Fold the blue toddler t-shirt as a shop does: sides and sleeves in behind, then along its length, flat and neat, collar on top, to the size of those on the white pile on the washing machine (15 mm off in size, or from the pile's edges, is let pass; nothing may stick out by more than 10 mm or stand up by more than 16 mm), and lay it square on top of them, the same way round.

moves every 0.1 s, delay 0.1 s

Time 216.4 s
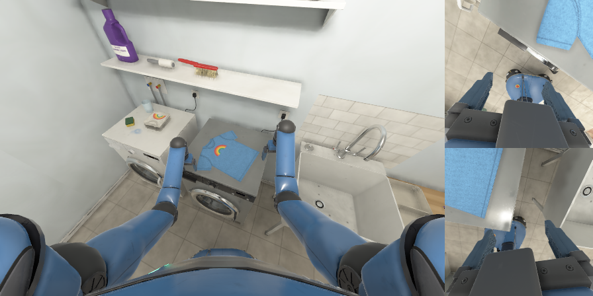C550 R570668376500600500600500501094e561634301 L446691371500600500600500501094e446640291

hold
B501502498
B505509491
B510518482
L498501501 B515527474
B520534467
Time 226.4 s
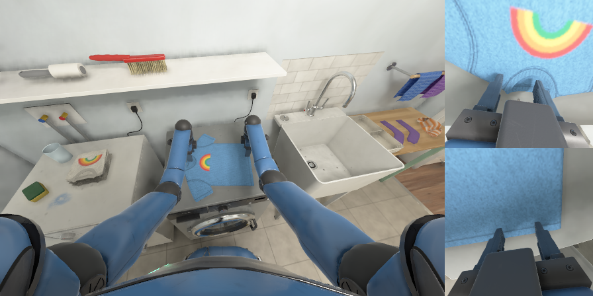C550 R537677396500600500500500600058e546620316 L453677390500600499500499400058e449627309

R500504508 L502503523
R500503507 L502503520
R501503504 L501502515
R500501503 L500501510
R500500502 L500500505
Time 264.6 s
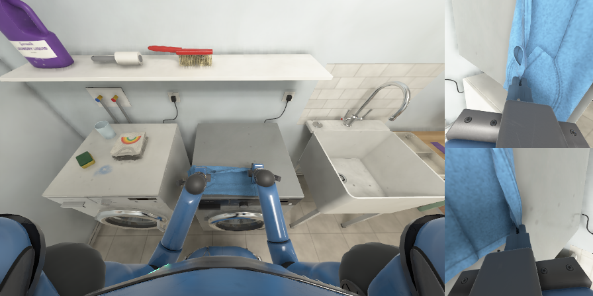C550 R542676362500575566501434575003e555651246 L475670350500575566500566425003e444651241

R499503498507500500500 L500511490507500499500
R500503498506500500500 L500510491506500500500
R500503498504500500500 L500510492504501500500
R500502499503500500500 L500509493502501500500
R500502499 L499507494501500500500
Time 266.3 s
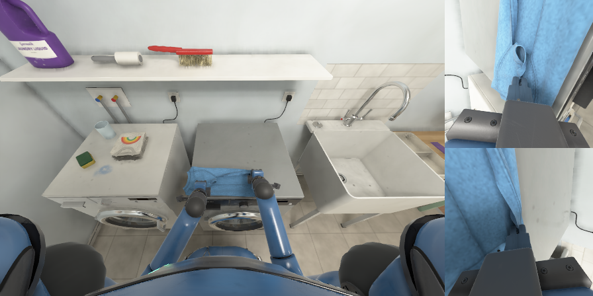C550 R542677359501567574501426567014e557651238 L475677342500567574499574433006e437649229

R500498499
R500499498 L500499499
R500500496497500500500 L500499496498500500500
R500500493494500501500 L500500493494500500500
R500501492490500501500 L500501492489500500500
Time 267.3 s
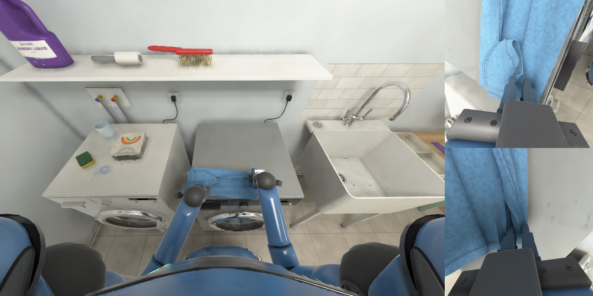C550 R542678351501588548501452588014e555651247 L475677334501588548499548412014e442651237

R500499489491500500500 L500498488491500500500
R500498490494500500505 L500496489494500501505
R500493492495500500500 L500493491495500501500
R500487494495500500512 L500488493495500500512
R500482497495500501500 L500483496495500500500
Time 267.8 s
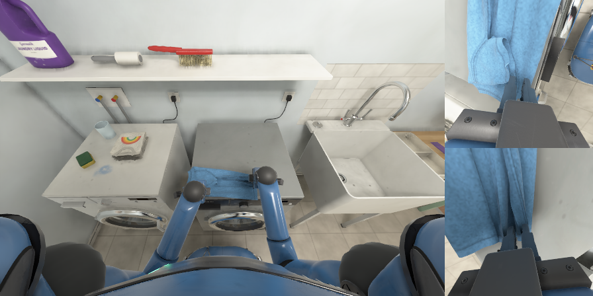C550 R542674347500593537501463593018e554651252 L475673330500593537499537407026e444651241

R500478499496500501519 L500479499496500500507
R500477501498500500500 L500479501
R500480502 L500482501
R500488501 L500490500
hold
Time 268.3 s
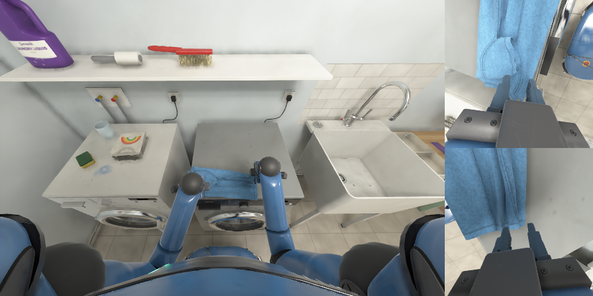C550 R542665347500594535501465594033e553651259 L475664330500594535499535406033e447651247

R500500500
L500500500
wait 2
R500498500 L500498500
R500493500e500493501 L500493500e501493501
R500486500e500485501 L500486500e500485501
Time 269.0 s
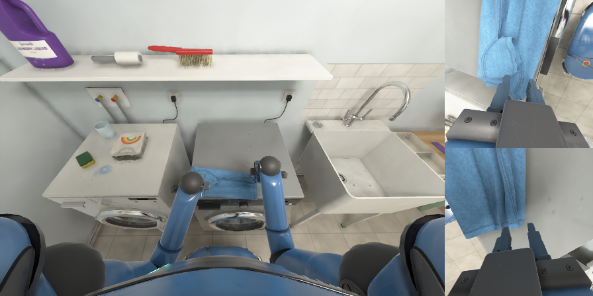C550 R542665347500594535501465594033e553651259 L475664330500594535499535406033e447651248

R500480500e500480501 L500480500e501480501
R500475499e500479503 L500475499e502480503
R500475499e499480503 L500475499e502480503
R500479500e500480502 L500479500e501480502
R500481500e500480501 L500481501e500480501
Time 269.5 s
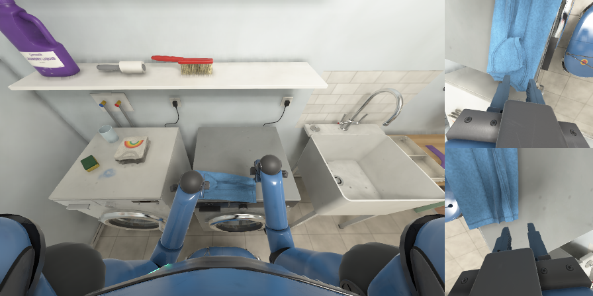C550 R542663347500594535501465594033e553651260 L475662330500594535499535406033e447651249

R500481500e500480501 L500481500e500480501
R500482500e500480500 L500482500e500480500
R500481500e500480500 L500481500e500480500
R500480499e500480500 L500480499e500480500
R500480500e500480500 L500480499e500480500
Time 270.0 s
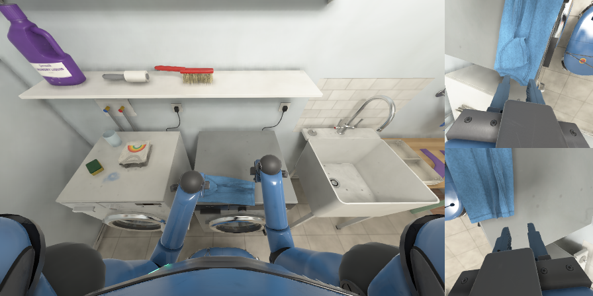C550 R542663347500594535501465594033e553652260 L475662330500594535499535406033e447652249

R500481500e500480500 L500481500e500480500
R500484500e500480498 L500484500e499480499
R500490500e500484497 L500490500e498483497
hold
hold
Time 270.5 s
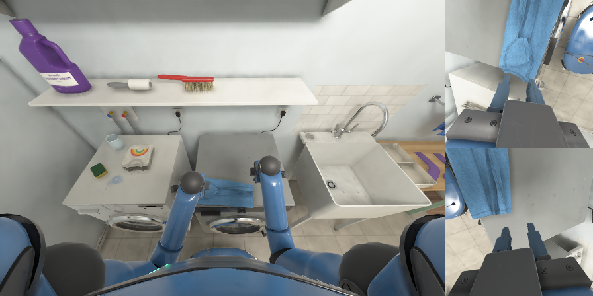C550 R542665347500594535501465594033e553651259 L475664330500594535499535406033e447651248

hold
hold
hold
R499503499499500500500 L500503501499500500500
R498508499498500500505 L500508503498500500503
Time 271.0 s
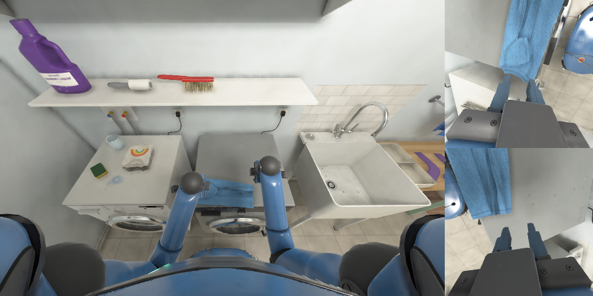C550 R542666347500594534501466594033e553651259 L475665330500594534499534406033e447651248

R497513499497501500500 L501513505497500500500
R497516500496501500510 L501517506496501500506
R497520500495501500500 L502521508495501500500
R496524500494501501516 L502524509494501501509
R495527499493502501500 L502526510494502501500
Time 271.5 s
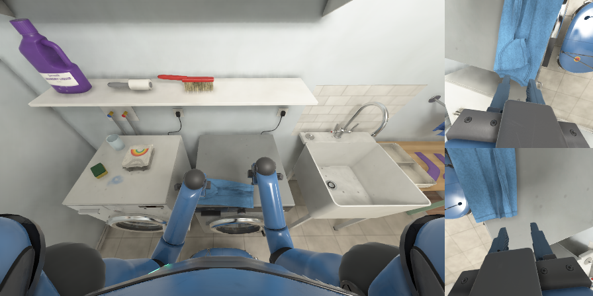C550 R540677347500597525504475597049e553651259 L476677334500597525497525403042e448651251

R495528499493502500507 L502528510493502500504
R495529499493502500500 L502530511493502500500
R494530499493502501506 L502531511493502500503
R494529499493502501500 L503530511493502500500
R495528499493502500505 L502529511493501501503
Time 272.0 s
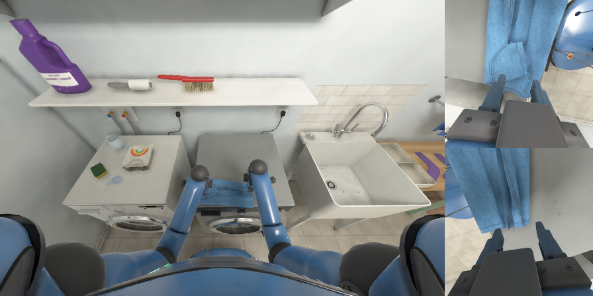C550 R537692346500599512507488599062e552650262 L477692340501599512494512401049e451650259

R495527499494501500500 L502527510494501501500
R495524499495501501503 L502524509495502500500
R496520499495501501500 L502521508495502500500
R497517499496501500500 L501518506496501500503
R497513499497501500500 L501513505497500500500
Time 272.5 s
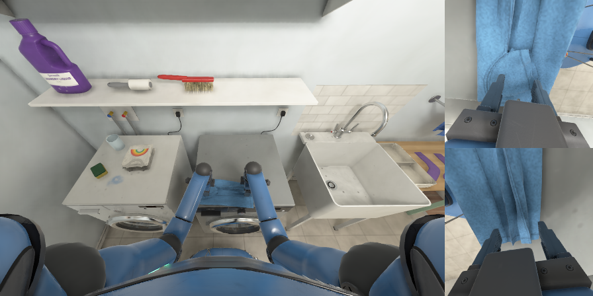C550 R535705346500600502509498600070e551649266 L478705345500600502491502400055e453649268

R498509499498501500500 L501509503498500500500
R499504500 L501504502
R500501500500500500503 L500501500
hold
hold
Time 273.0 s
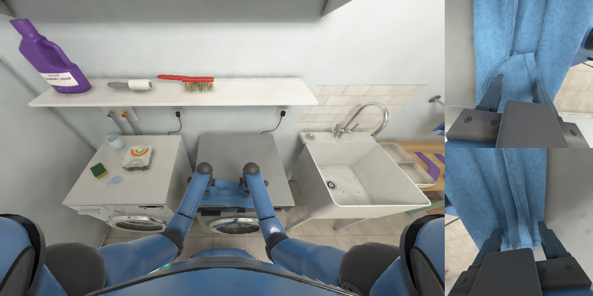C550 R534708346500600500510500599070e550649268 L478708346500600500491500400055e454648270

hold
hold
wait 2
R500500499 L500500500
R500501499 L500501500
R500502500 L500502500
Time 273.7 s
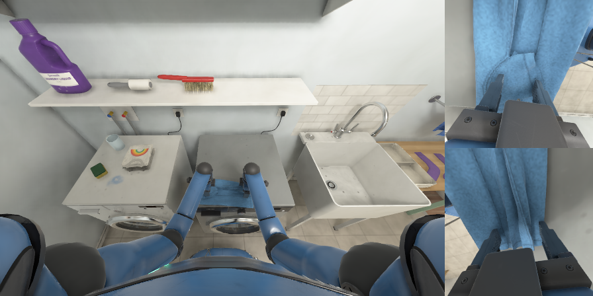C550 R535708346500600500510500599073e550649267 L478708346500600500491500400055e454648270

R500502500 L500503500
R500502500 L500503500
R500502500 L500502500
R500502500 L500502500
R500502500
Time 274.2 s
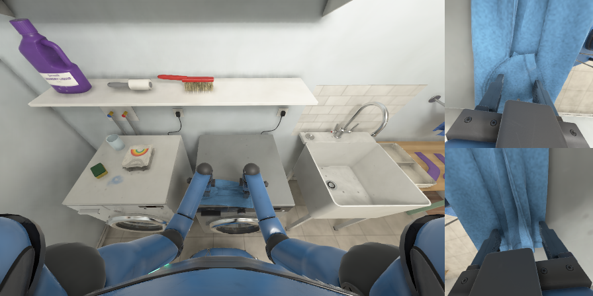C550 R535710346500600500510500599073e550649267 L478710346500600500491500400055e454648270

R500502500500500500497 L500502499
R500502500500500500496
R500502500500500500509 L500502500
L500502500
R500501500 L500502500
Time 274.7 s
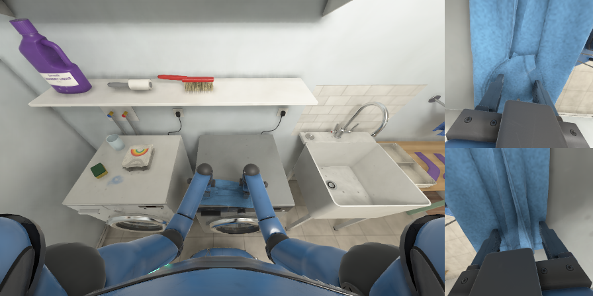C550 R535711346500600500510500599069e550649268 L478710346500600500491500400055e454648270

R500501500
R500501500
R500502500
hold
hold
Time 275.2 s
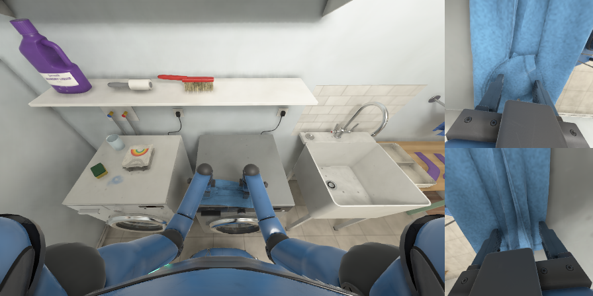C550 R535711346500600500510500599072e550649268 L478711346500600500491500400055e454648270

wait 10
R500501500500500500506
R500502501
hold
R500501501 L500502500
R500501501500500500505
hold
R500502502500500500505
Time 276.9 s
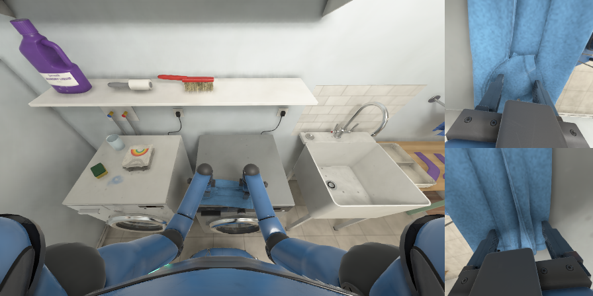C550 R535711346500600500510500599083e550649268 L478711346500600500491500400055e454648270

hold
R500501502
hold
hold
hold
hold
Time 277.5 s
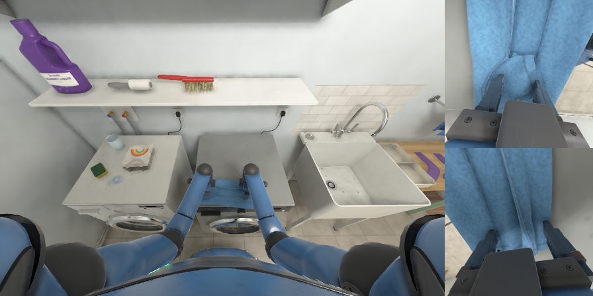C550 R535711347500600500510500599088e550649269 L478711346500600500491500400055e454648270

hold
R501502501
R503502502 L503502500
R506501502 L506502500
R509501502500499500500 L508502500
R510502503 L510502500500499500500
R512502503 L512502501
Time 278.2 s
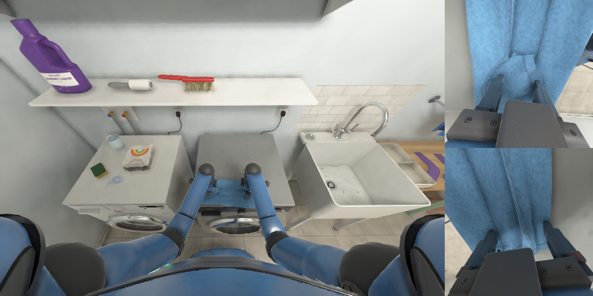C550 R538711348500600500509500600088e551649269 L482711346500600500492500400055e455648271

R513502503500499500500 L514502501
R515502503 L515502501500499500500
R516502504500499500500 L516502501
R517502504500499500500 L517502501499499500500
R519501504500498500500 L519502501500498500500
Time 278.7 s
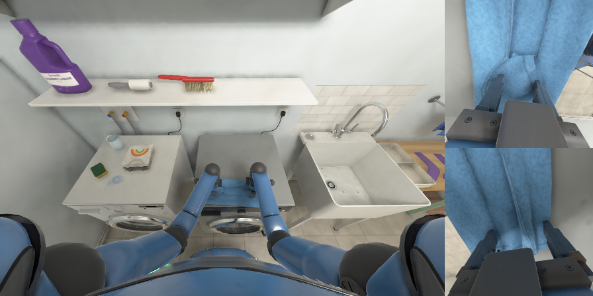C550 R546711349499600500507500600088e553649270 L490711347499600500494500400055e458647274

R520502504 L520502501
R520502505500499499500 L520502501500499499500
R521501505500499499500 L521502501499499499500
R522502505500498500500 L522502501499498500500
R523502505500498500500 L523502501500498500500
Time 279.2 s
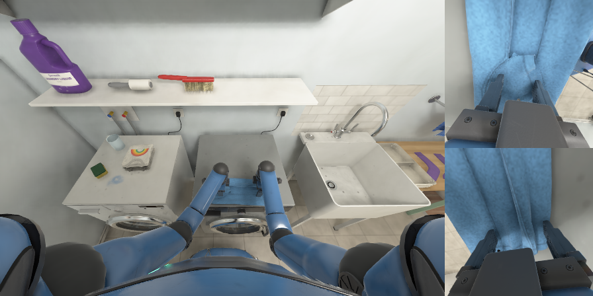C550 R556711351499600500505500600088e555648272 L500711347500600500497500400055e463645278

R523502505500498499500 L523502501
R523502505500498499500 L523502501500498500500
R523502505 L524502501
R524502505500498500500 L524502501500498500500
R524502505 L524502501
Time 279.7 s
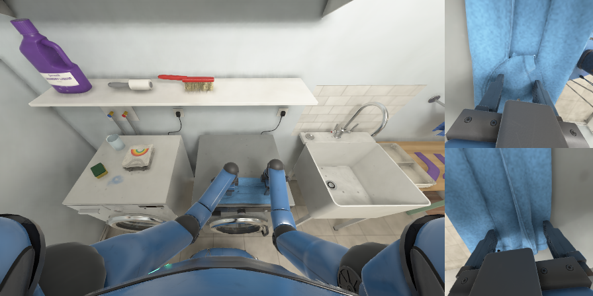C550 R569711354499600500501500600088e558647275 L514711348499600500500500400055e470641282

R523502505500498500500 L523502501500499499500
R523502504 L523502501500498499500
R523502503500499499500 L523502501
R522502502 L522502500
R522502501 L521502500
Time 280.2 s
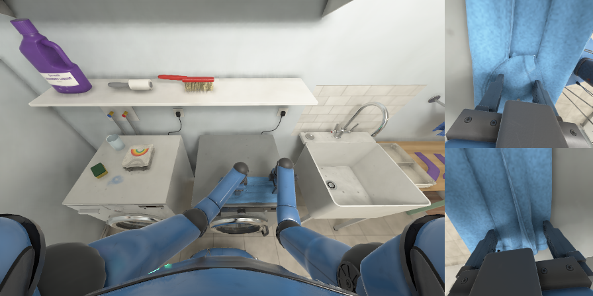C550 R581711356500600500499500600088e562646279 L525711349500600500502500400055e477637286

R521502501 L521502500
R520502500 L520502500
R519502500 L519502499
R517501501 L517502499
R516502501 L516502500
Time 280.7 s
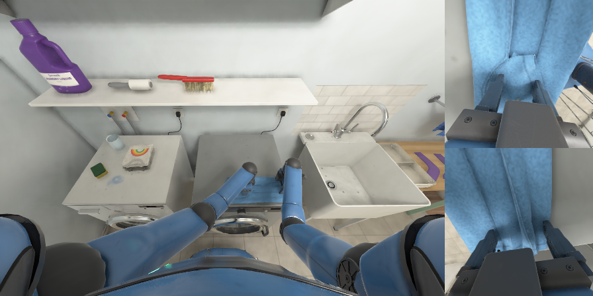C550 R591711356500600500499500600088e565645281 L535711349500600500502500400055e484632290

R515502500 L515502500
R514501500 L513502500
R512502500 L511502500
R511502500 L511502500
R509501501 L509503499
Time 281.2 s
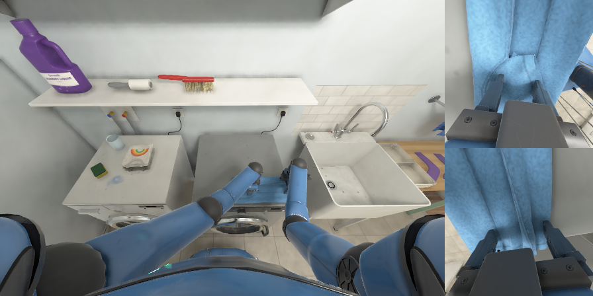C550 R596711356500600500499500600088e568644282 L541711349500600500502500400055e489627293

R507501501 L507502499
hold
hold
hold
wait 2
R502502500 L501502500
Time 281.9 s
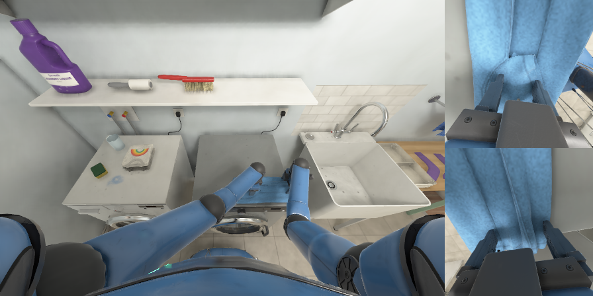C550 R598711356500600500499500600088e568644282 L542711349500600500502500400055e491625294

R503502500 L502502500
R504502501 L503502500
R504502501 L504502500
R505502501 L505503501
R505502501 L504502501
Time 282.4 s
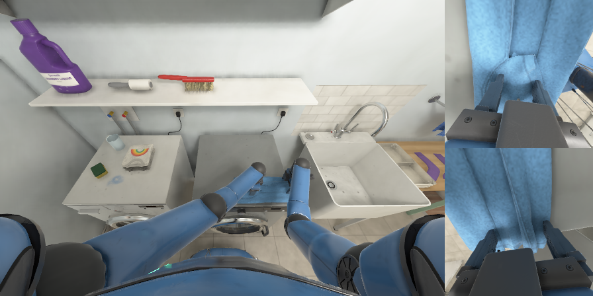C550 R600711356500600500499500600088e569643283 L544711349500600500502500400055e493623295

L503502500
hold
hold
hold
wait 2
R501498501 L501498500
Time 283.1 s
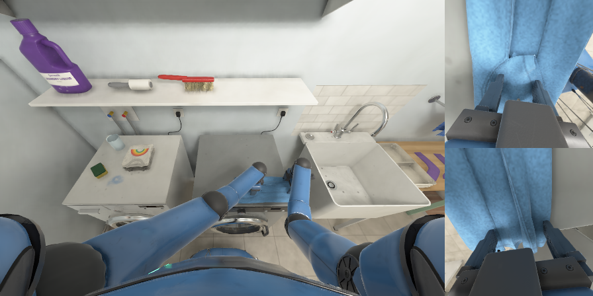C550 R600711356500600500499500600088e569643283 L544711349500600500502500400055e493622295

R501494501 L500494500
R501488501 L500488499
R500483500500501500494 L500483499
R499481499501504500496 L500482498501496500500
R499480498503508501489 L500481497503491499500
